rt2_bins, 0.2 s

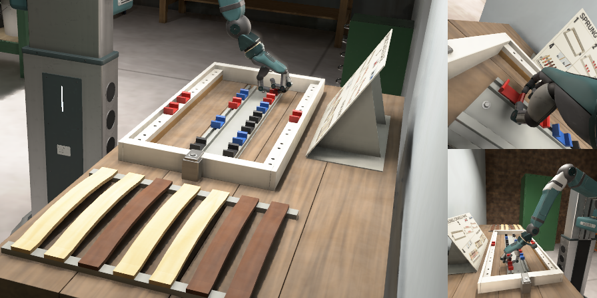R 69 -608 20, -1 -7 -100, 0 -100 7, 12, tips 17 27 106, 18 64 107, 6 44 71. Base. Camera -1797 -949 649, 89 23 -40, 28 -96 7

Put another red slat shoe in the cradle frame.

0 128 125 144 128 128 128 255 129 129 128 128 126 128 128 128 126 128 128 128
